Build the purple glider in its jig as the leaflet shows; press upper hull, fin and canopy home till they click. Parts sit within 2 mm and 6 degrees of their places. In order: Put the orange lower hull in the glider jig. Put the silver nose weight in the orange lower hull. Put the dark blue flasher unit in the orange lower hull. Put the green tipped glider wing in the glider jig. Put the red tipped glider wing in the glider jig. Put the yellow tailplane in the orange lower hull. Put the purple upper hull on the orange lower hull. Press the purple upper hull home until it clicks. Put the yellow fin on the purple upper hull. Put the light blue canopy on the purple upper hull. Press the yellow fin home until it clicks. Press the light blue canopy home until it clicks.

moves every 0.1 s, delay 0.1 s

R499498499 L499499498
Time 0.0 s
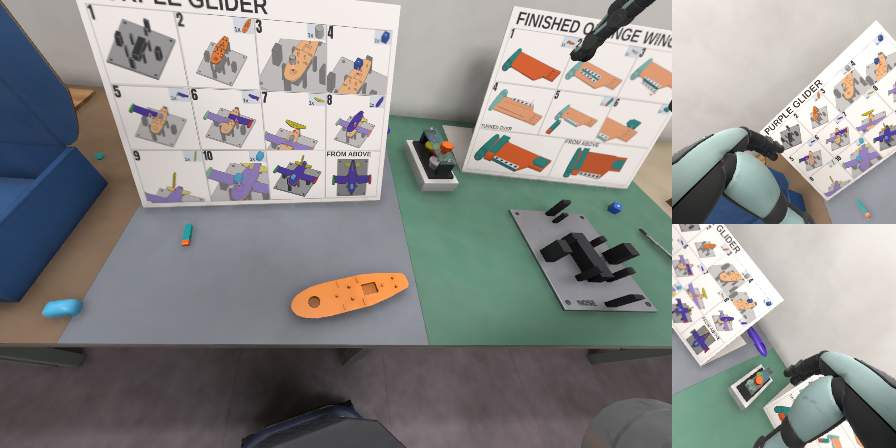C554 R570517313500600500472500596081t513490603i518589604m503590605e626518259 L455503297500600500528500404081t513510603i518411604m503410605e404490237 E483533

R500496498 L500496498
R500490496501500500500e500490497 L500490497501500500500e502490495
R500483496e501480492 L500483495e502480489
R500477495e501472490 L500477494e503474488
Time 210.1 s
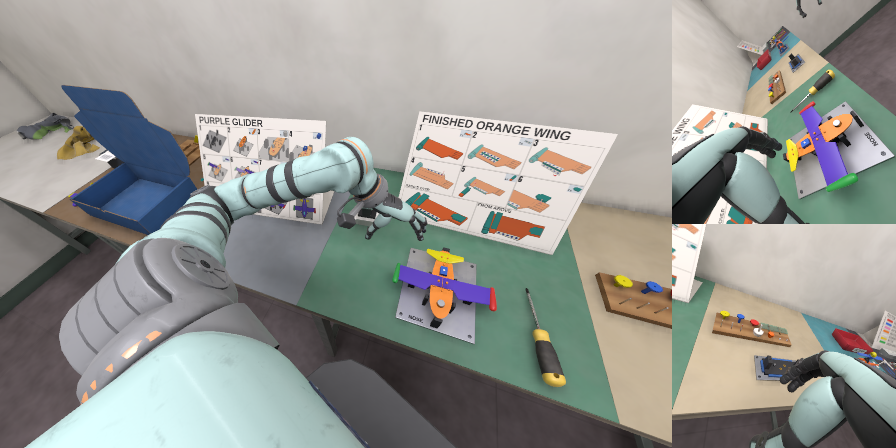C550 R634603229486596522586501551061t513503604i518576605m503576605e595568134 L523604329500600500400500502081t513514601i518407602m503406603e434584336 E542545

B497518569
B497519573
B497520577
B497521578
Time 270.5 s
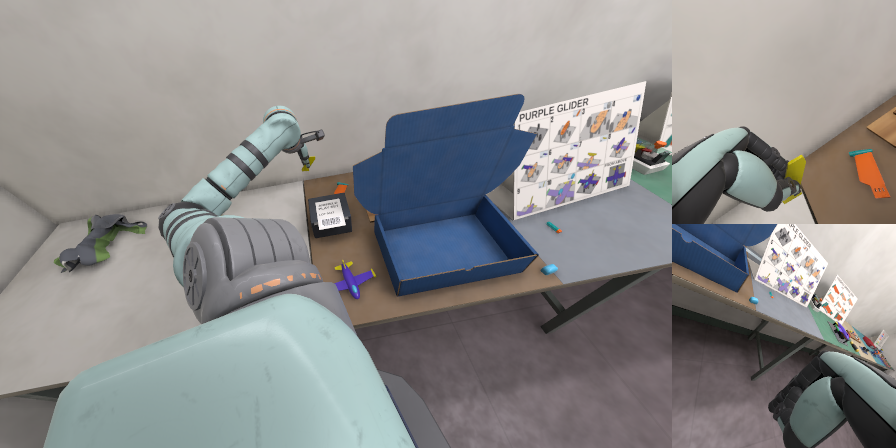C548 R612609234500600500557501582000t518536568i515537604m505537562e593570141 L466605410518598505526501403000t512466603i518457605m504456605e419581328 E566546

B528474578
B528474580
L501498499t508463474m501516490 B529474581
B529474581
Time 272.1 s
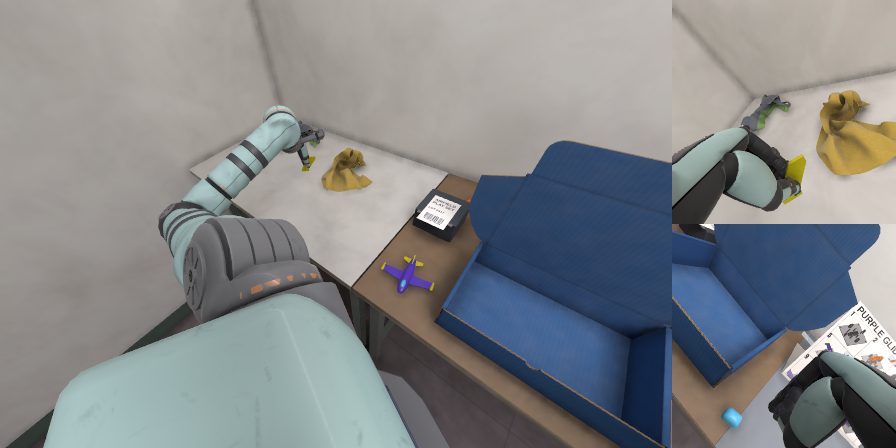C548 R612609234499600500557501582000t518536568i515537604m505537562e592570141 L466605410518598505526501403000t513466603i518457605m504456605e418581328 E566546

B505494517
B503497508
hold
hold
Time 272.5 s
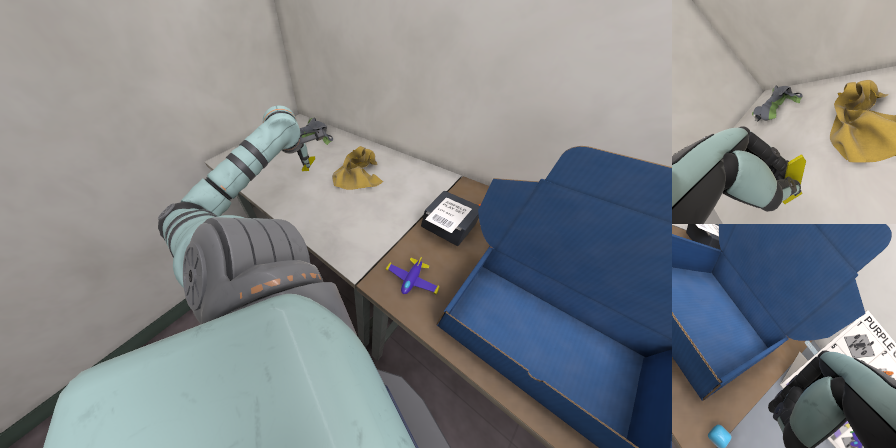C548 R612609234499600500557501582000t518536568i515537604m505537562e592570141 L466605410518598506526501403000t513466603i518457605m504456605e418581328 E566546

hold
hold
hold
Rt500501500
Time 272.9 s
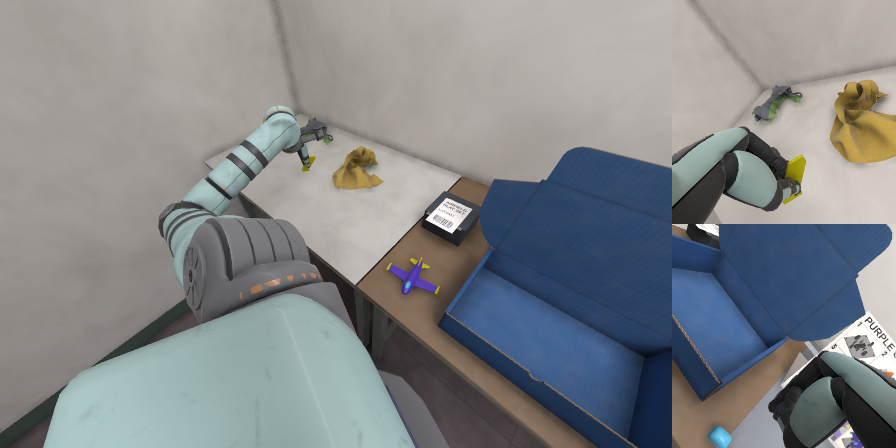C548 R612609234500600500557501582000t518536568i515537604m505537562e592570141 L466605410518598505526501403000t513466603i518457605m504456605e419581328 E566546

Rt500501507i499510503m500500504
Rt498492526i498526505m499502519
Rt496471536i500541503m499521537
Rt496455529i502541500m499548538
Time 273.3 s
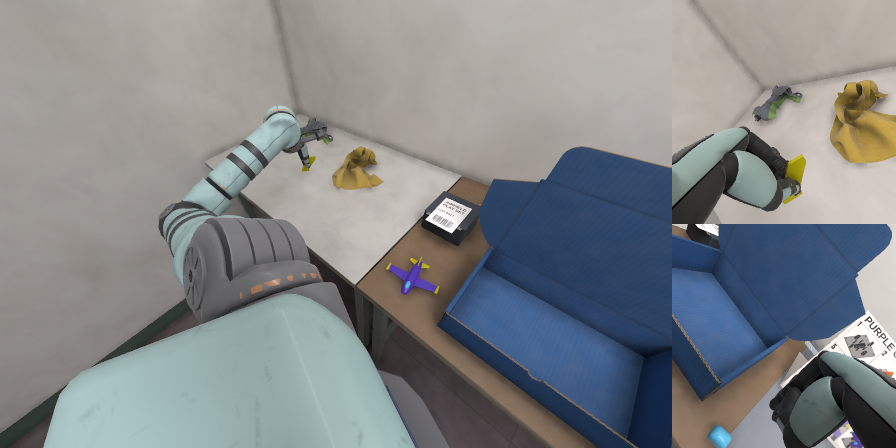C548 R612609234499600500557501582000t517537575i514545606m505536568e592570141 L466605410518598505526501403000t513466603i518457605m504456605e419581328 E566546

Rt497462514i503529496m500551524
Rt499475501i502516496m499531508
Rt499489498i502509498m500516500
hold
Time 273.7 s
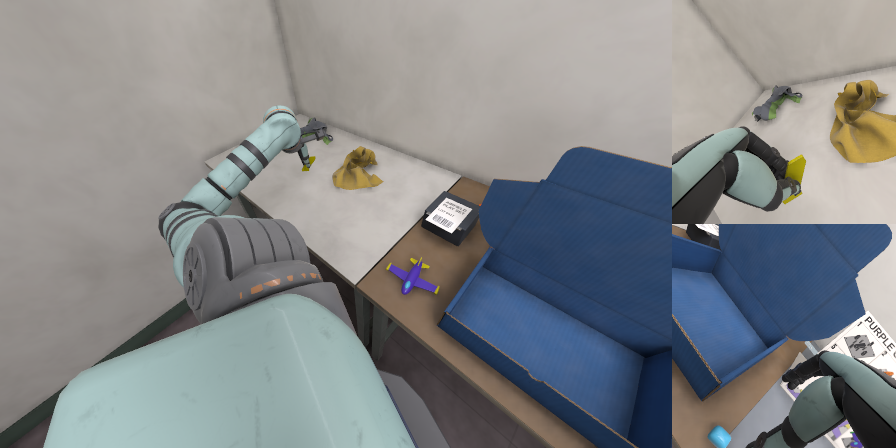C548 R612609234499600500557501582076t513495605i516583606m504584606e592570141 L466605410518598505526501403000t513466603i518457605m504456605e419581328 E566546

Rm500505500
hold
hold
hold
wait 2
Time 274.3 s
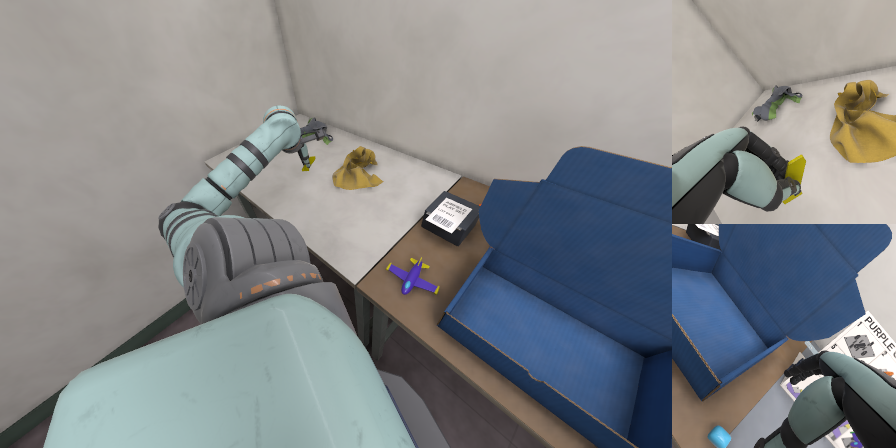C548 R612609234499600500557501582081t512489603i517589604m504590606e592570141 L466605410518598505526501403000t513466603i518457605m504456605e419581328 E566546

Lt509463474i497530480m501516489
hold
hold
hold
hold
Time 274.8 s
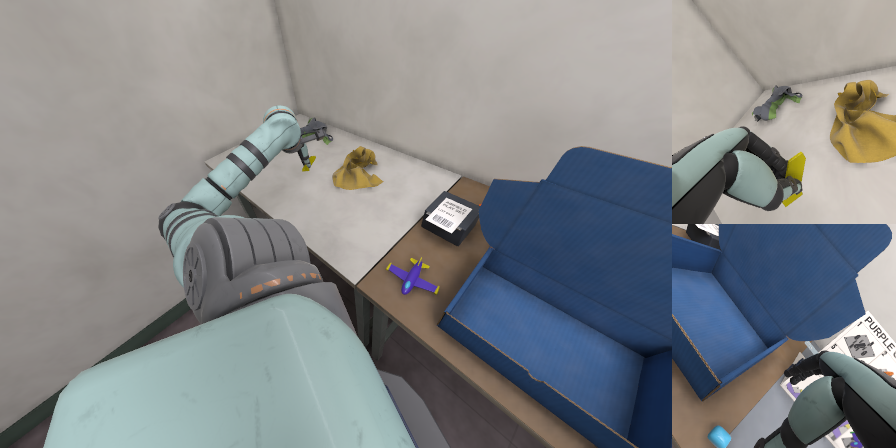C548 R612609234499600500557501582081t512489603i517589604m504590606e592570141 L466605410518598505526501403000t515466603i518457606m504458604e419581328 E566546

hold
Lt505463474i497531479m501513491
hold
hold
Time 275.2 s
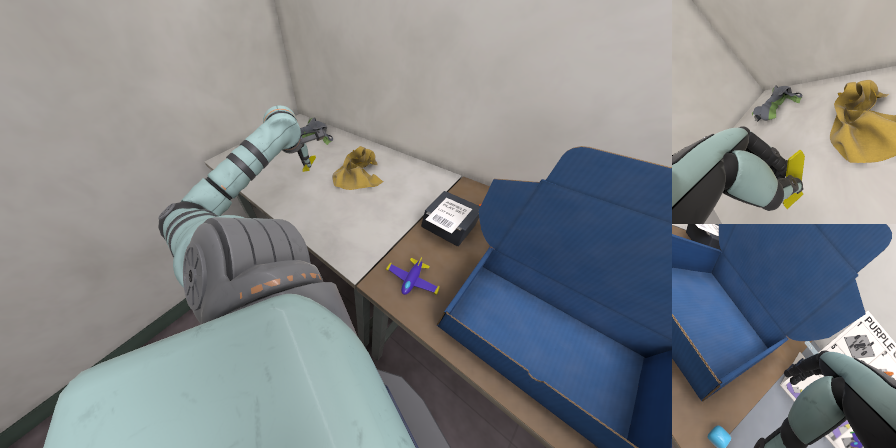C548 R612609234499600500557501582081t512489603i517589604m504590606e592570141 L466605410518598505526501403000t516466603i518457606m504459603e419581328 E566546

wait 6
Lt504463475m501512492
hold
hold
hold
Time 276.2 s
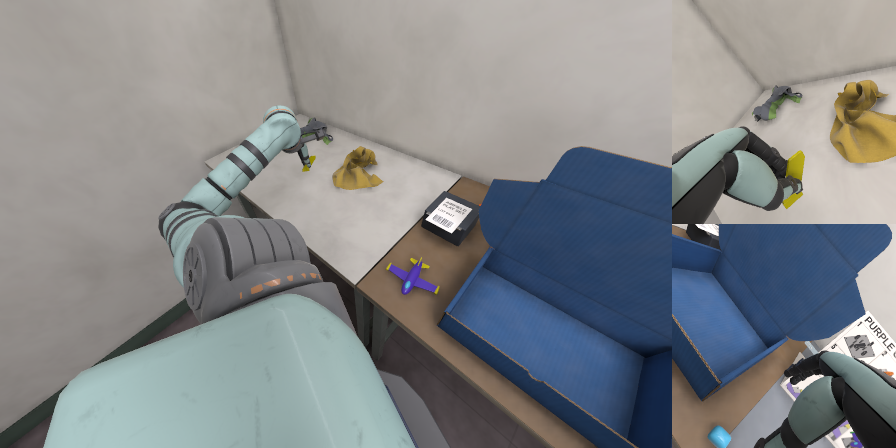C548 R612609234499600500557501582081t512489603i517589604m504590606e592570141 L466605410518598505526501403000t515466603i518457606m504458603e419581328 E566546

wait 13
Lt503463475i497532478m501512493
hold
hold
hold
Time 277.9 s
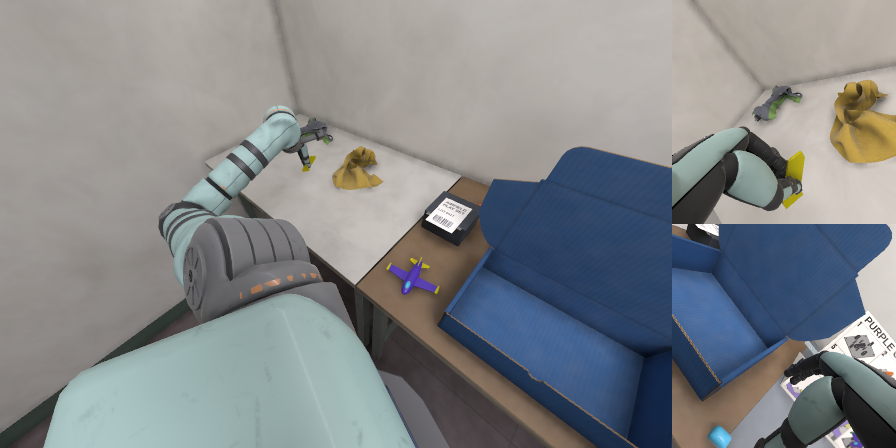C548 R612609234499600500557501582081t512489603i517589604m504590606e592570141 L466605410518598505526501403000t514466603i518457606m503458604e419581328 E566546

hold
hold
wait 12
Lt503464476m501513492
hold
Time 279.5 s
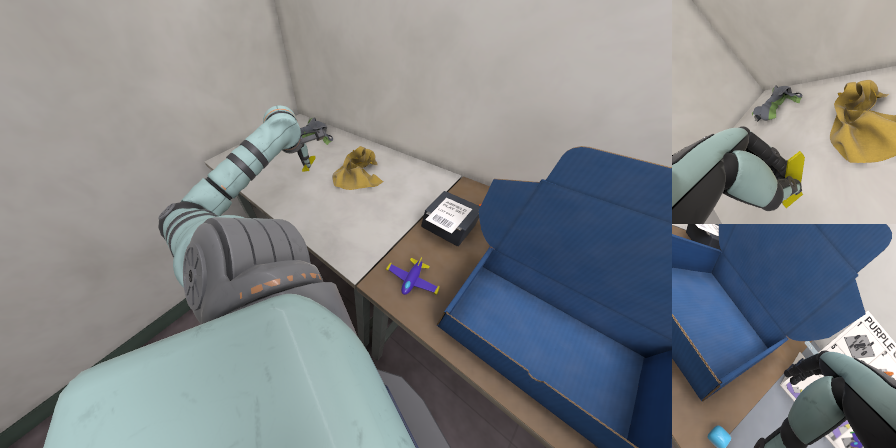C548 R612609234499600500557501582081t512489603i517589604m504590606e592570141 L466605410518598505526501403000t514466603i518457606m503458604e419581328 E566546

hold
hold
hold
hold
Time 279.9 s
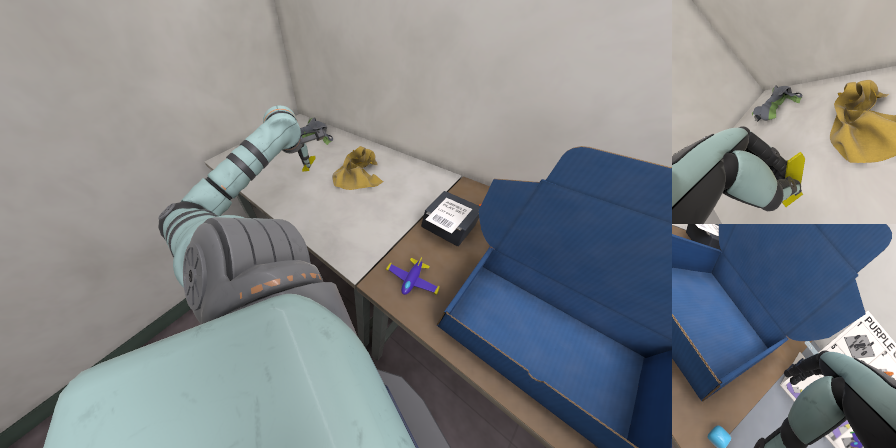C548 R612609234499600500557501582081t512489603i517589604m504590606e592570141 L466605410518598505526501403000t513466603i518457606m504457605e419581328 E566546

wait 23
R499509498t500508501i500493501m500497499
R499520496t500513501i500487501m500491499
R499526495t500516501i500485501m500488500
R499529495t500513500i500487500m500487500
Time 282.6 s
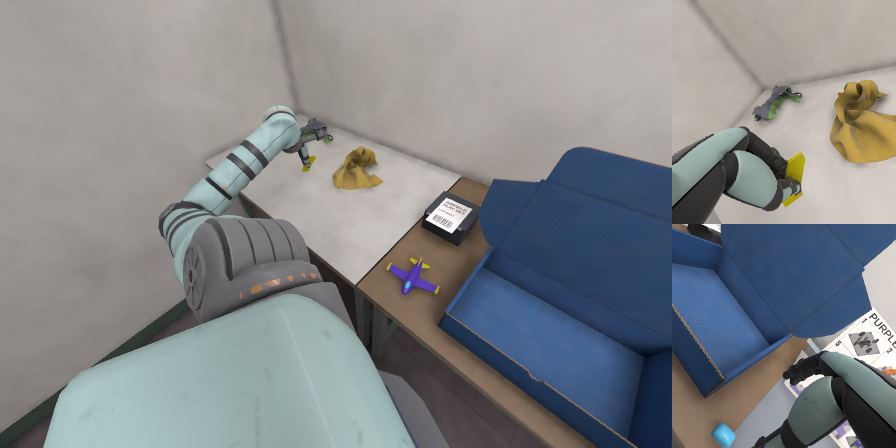C548 R612613233499600500557501582076t513496604i517583605m504586605e591572140 L466605410518598505526501403000t513466603i518457606m504457605e419581328 E566546

R498530495500501500500t500513500i500488500m500487500
R498529495t500507500i500489500m500488500
R499524496t500508500i500495500m500489500
R499518497i500496500m500495500
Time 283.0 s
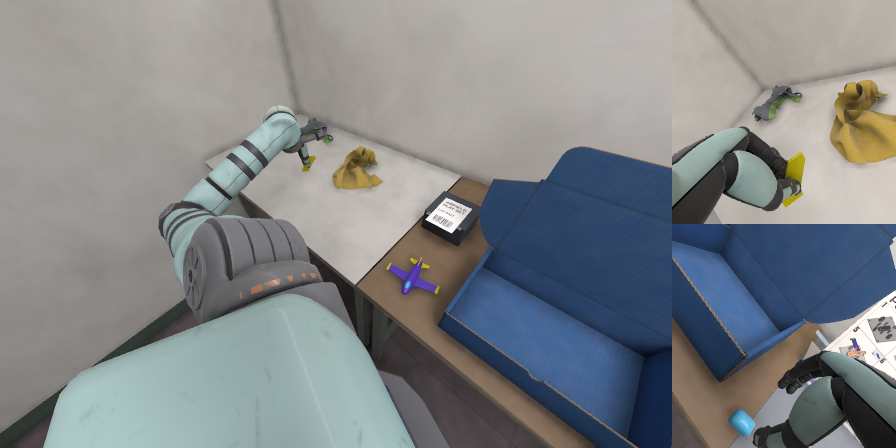C548 R612627232499600500558501582045t513511604i517567605m504571605e587580139 L466605410518598505526501403000t513466603i518457606m504457605e419581328 E566546

R499510498m500496500
Rt500503500i500496500m499500500
Rt500501500i500499500m500498500
Rt500502500i500498500m500499500
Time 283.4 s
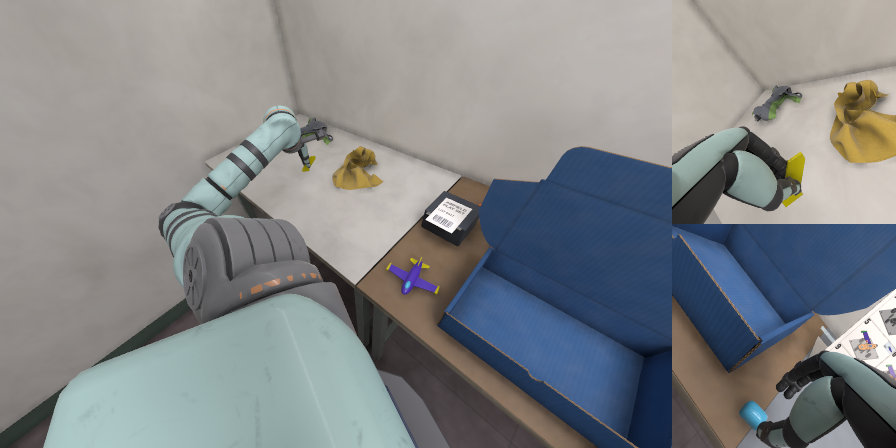C548 R611632231499600499558501582036t513515604i517563605m504564605e586583139 L466605410518598505526501403000t513466603i518457606m504457605e419581328 E566546

Rt500499500i500501500
hold
R499502499t500499500
R499509499501500500500
R500514499
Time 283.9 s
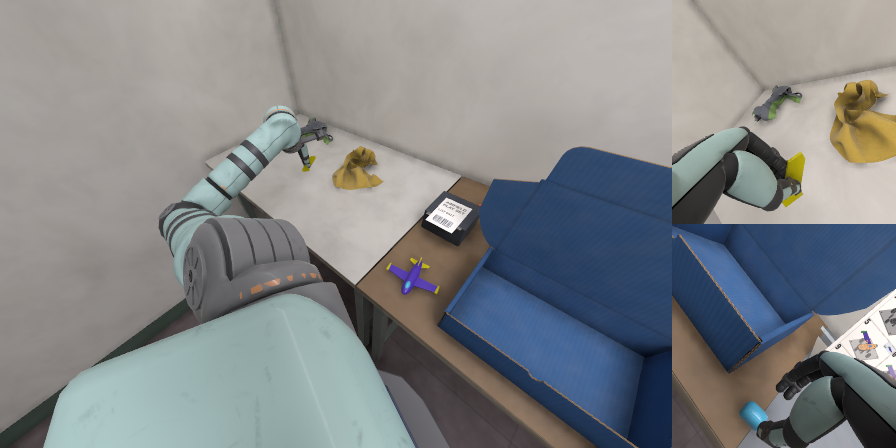C548 R611633231499600499558501582035t513515604i517563605m504564605e586583139 L466605410518598505526501403000t513466603i518457606m504457605e419581328 E566546

R500515499
R499514499500500499500
R499512499
R499508499
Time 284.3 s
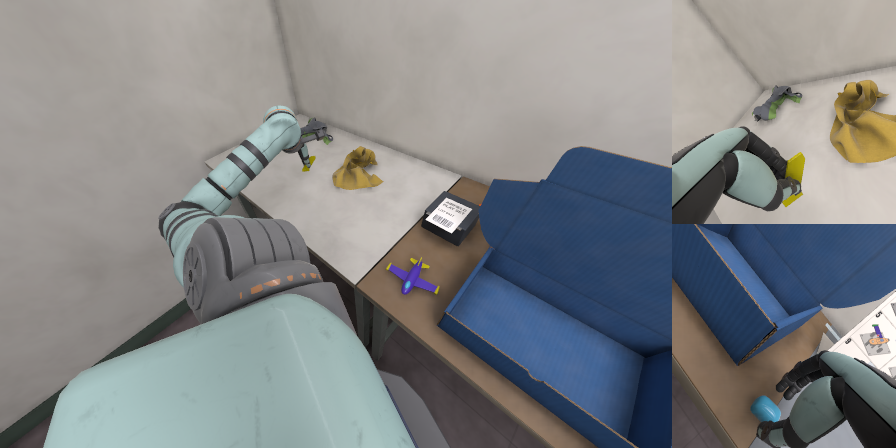C548 R611640231500600500558500582035t513515604i517563605m504564605e584587140 L466605410518598505526501403000t513466603i518457606m504457605e419581328 E566546

hold
hold
hold
Rt500505500i500495500m500495500
hold
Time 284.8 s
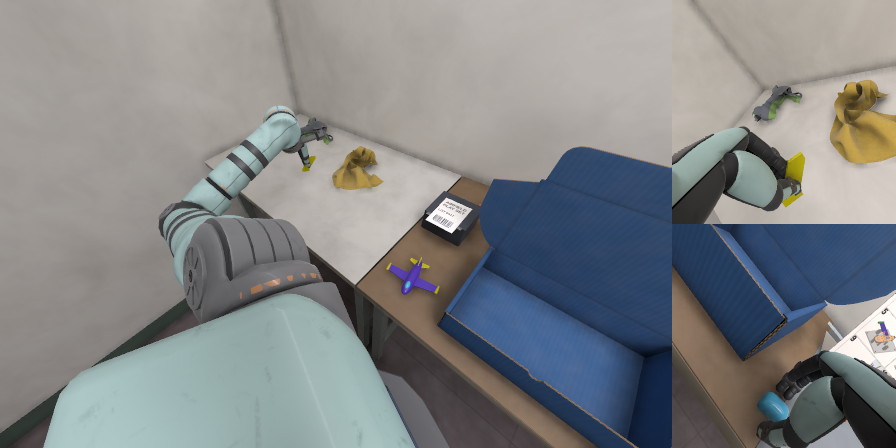C548 R611642231500600500558500582035t513515604i517563605m504564605e583589140 L466605410518598505526501403000t513466603i518457606m504457605e419581328 E566546

Rt500505500
Rt500504500i500495500m500495500
Rt500504500i500495500m500496500 Lt504465477i496532477m500514490
Rt500504500i500495500m500496500
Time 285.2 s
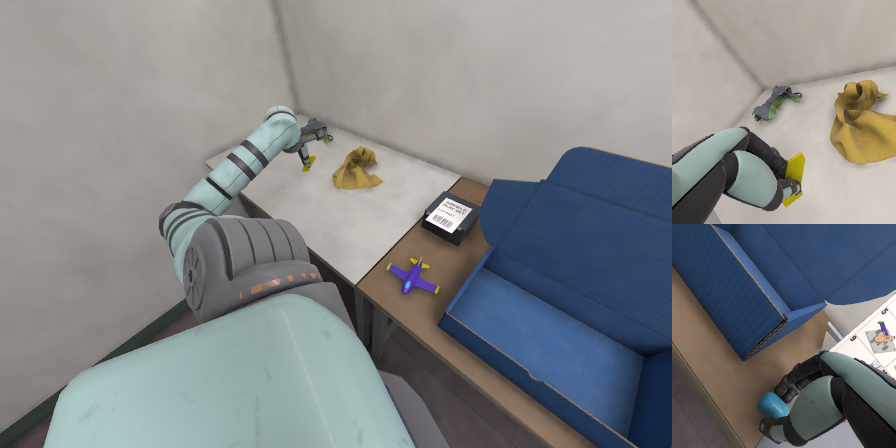C548 R611642231500600500558500582025t513520605i517558605m504558605e583589140 L466605410518598505526501403000t513466603i518457606m504457605e419581328 E566546

Rt500504500i500495500m500495500
Rt500504500i500495500
Rt500504500i501495500m500495500
Rt500500499i501500500m500495500
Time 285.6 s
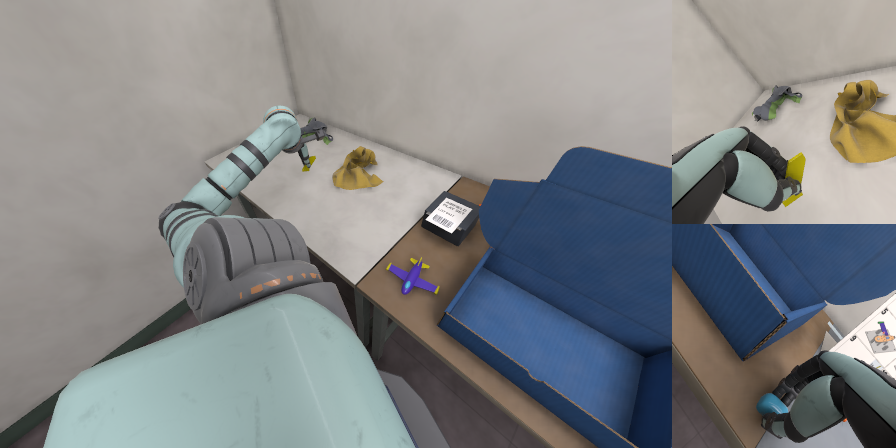C548 R611642231500600500558500582016t513524605i517552606m504553605e583589140 L466605410518598505526501403000t513467603i518457605m504457604e419581328 E566546

Rt500506498i500496498m500499499
Rt501513496i499493497m500498498
Rt502519494i499489496m500497497
Rt502517495i499490497m500496498
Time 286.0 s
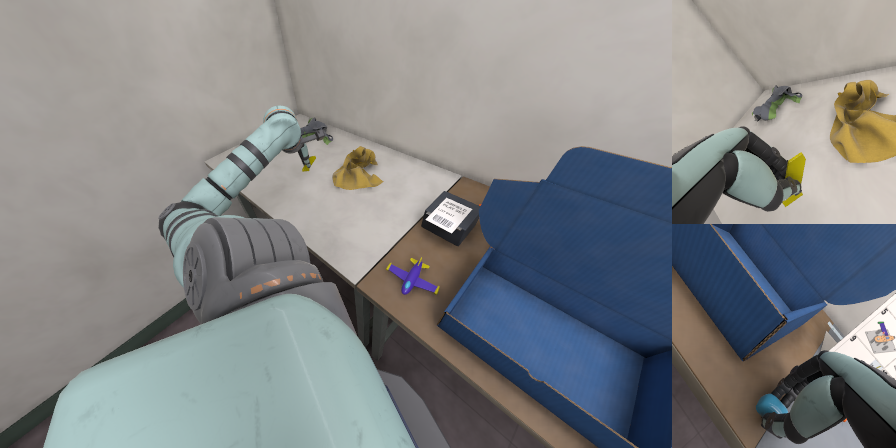C548 R611642231500600500558500582014t513524604i518551605m504552605e583589140 L466605410518598505526501403000t513467603i518457605m504457604e419581328 E566546

R500494499
R500485499
R500477499i500489496
R500473499
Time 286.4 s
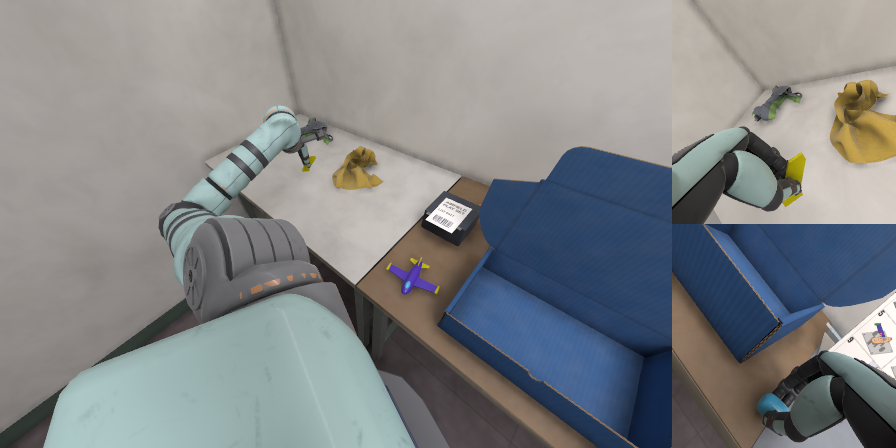C548 R612639231500600500558500582013t513526604i517551605m503552605e584587140 L466605410518598505526501403000t513467603i518457605m504457604e419581328 E566546

R502467500
R506459502
R509454503
R510453504
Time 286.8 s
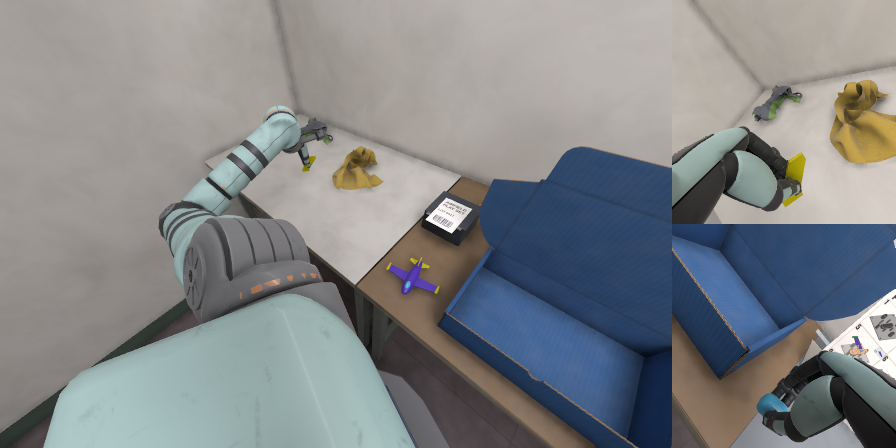C548 R613625232500600500558500582013t513526604i518551605m503552605e588579140 L466605410518598506526501403000t513467603i518457605m504457604e419581328 E566546

R509458504
R506468502
R504480500
R502491499
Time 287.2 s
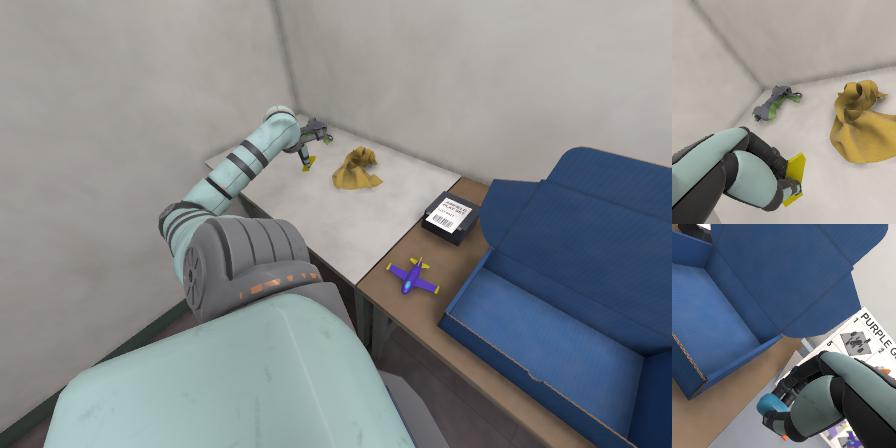C548 R617608234500600500558500582013t513526604i518551605m503552605e593569141 L466605410518598505526501403000t513467603i518457605m504457604e419581328 E566546

hold
hold
hold
hold
B501497500
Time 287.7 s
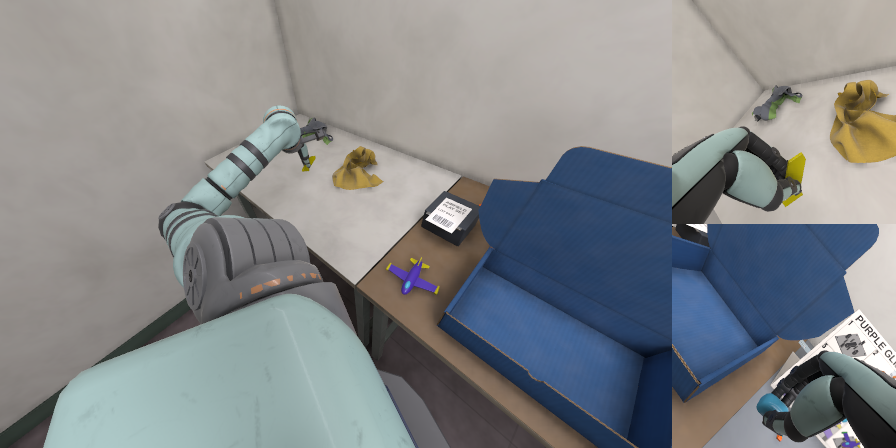C548 R617606234500600500558500582013t513526604i518551605m503552605e593568142 L466605410518598505526501403000t513467603i518457605m504457604e419581328 E566546

B502493501
R500499498 B504488501
B506483501
B508478502
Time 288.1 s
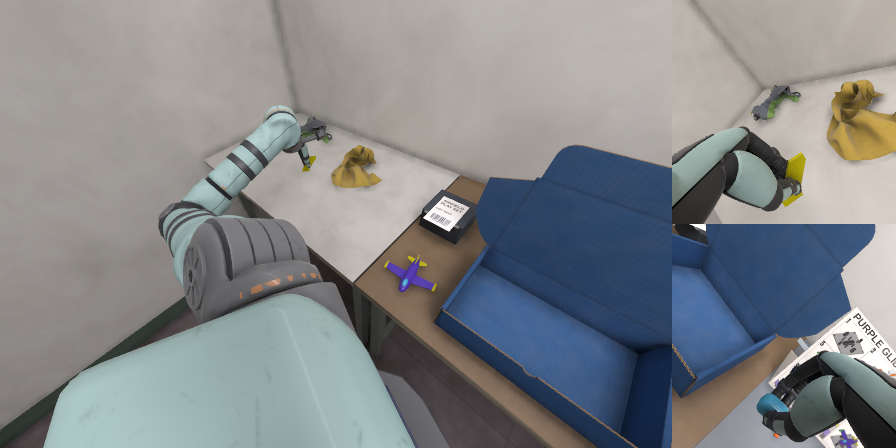C548 R618606234500600500558500582013t513526604i518551605m503552605e593568141 L467606409518598505526501403000t513467603i518457605m504457604e419581328 E566546

B509473502
B511468502
B513464503
B514460504
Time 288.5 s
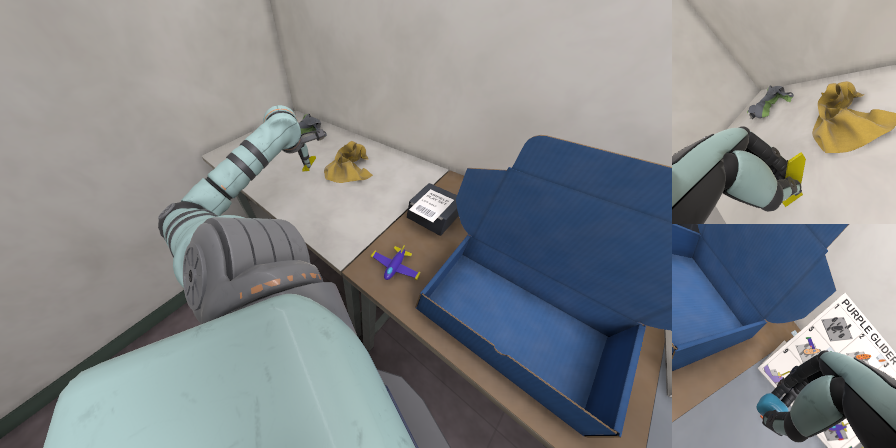C548 R618606234500600500558500582013t513526604i518551605m503552605e592568142 L467605409518598505526501403000t513467603i518457605m504457604e418581329 E566546

B515456504
B516452503
B518449504
B519445504
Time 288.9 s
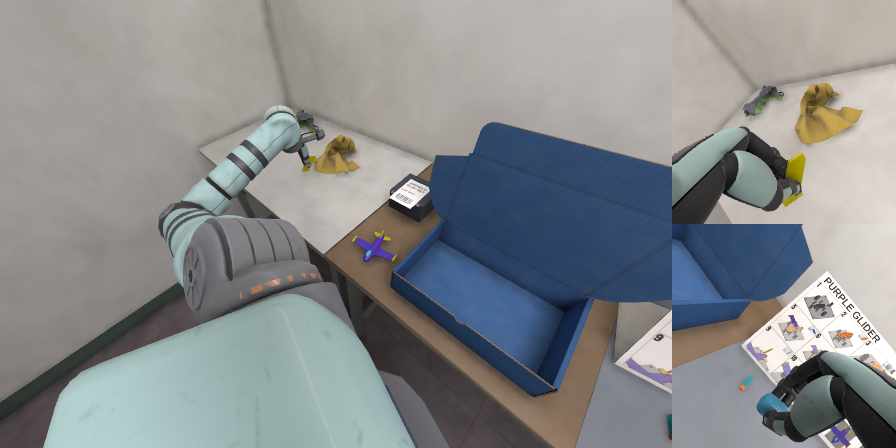C548 R618606234500600500558500582013t513526604i518551605m503552605e591568143 L467605409518598505526501403000t513467603i518457605m504457604e417581330 E566546

B520442505
B521440505
B522438505
B522435505
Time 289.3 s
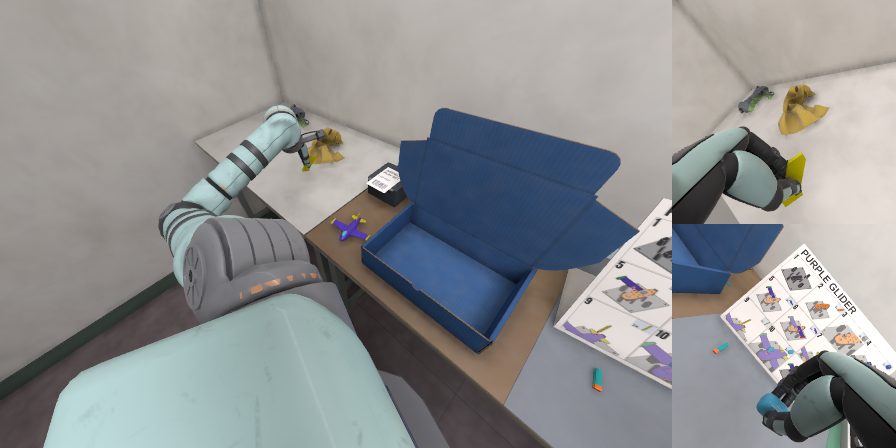C548 R617606234500600500558500582013t513526604i518551605m503552605e591568144 L466605409518598505526501403000t513467603i518457605m504457604e417581331 E566546

B523434505
B524432505
B524431506
B524431506
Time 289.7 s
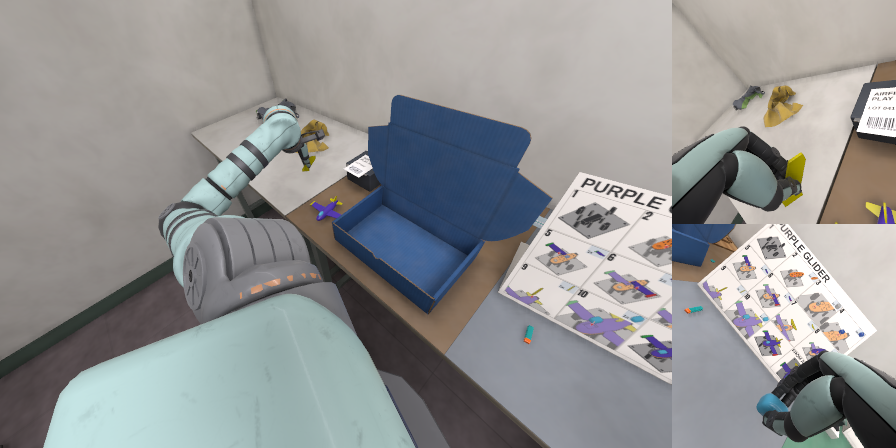C548 R617606234500600500558500582013t513526604i518551605m503552605e590568144 L466605410518598505526501403000t513467603i518457605m504457604e416581331 E566546

B524431505
B524431505
B524431506
B523432506
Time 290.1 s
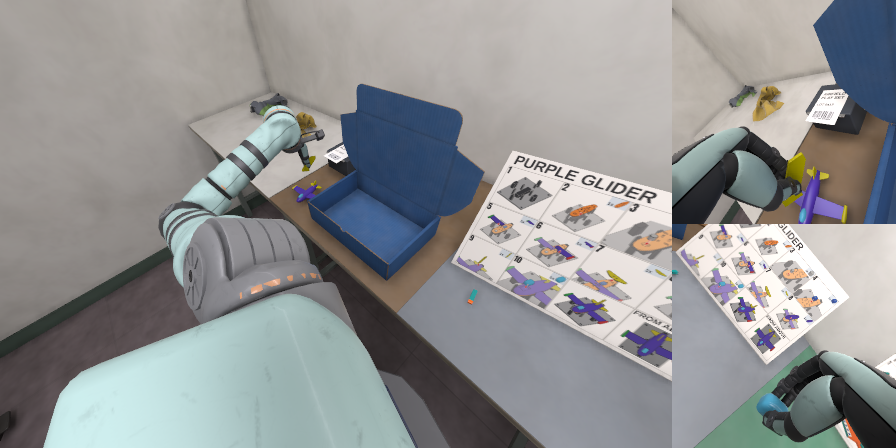C548 R617606234500600500558500582013t513526604i518551605m503552605e590568144 L466605410518598506526501403000t513467603i518457605m504457604e416581331 E566546

B523434505
B523435505
B522437505
B521439505
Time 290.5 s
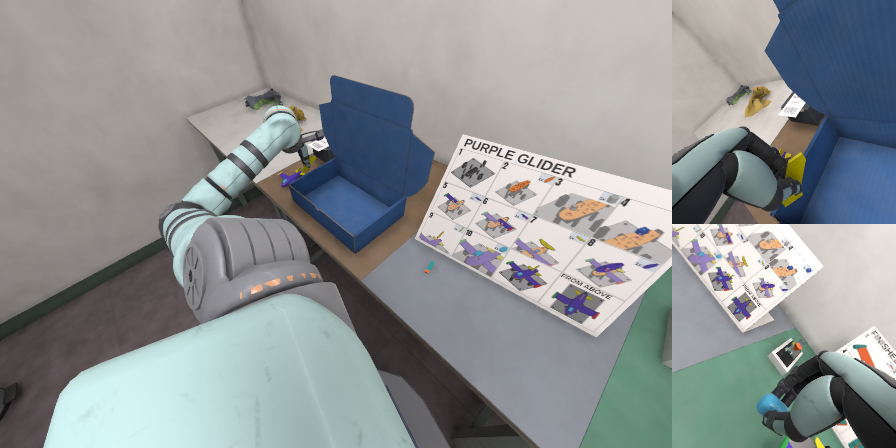C548 R617606234500600500558500582013t513526604i518551605m503552605e590568144 L466605410518598506526501403000t513467603i518457605m504457604e416581331 E566546

B520443504
B519445504
B518448504
B516452504
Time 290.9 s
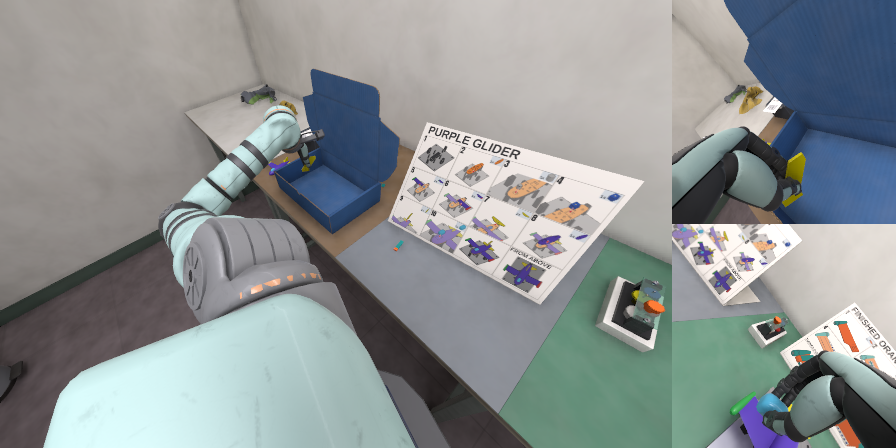C548 R617606234500600500558500582013t513526604i518551605m503552605e591568144 L466605410518598506526501403000t513467603i518457605m504457604e417581331 E566546

B515456504
B514460503
B512464503
B511469503
